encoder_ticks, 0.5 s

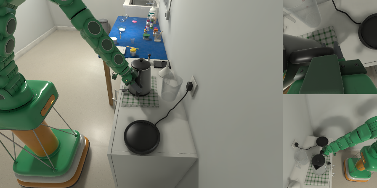R joints -7 9 -11 30 -22 -2 52, 714 87 115, 62 -7 -78, -10 -99 1, 27. Camera 705 -526 641, 3 73 -68, 100 1 5
1963,2149,1918,2392,1803,2031,2642,27

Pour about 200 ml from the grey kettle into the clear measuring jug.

1914,2146,1877,2366,1817,2099,2646,0
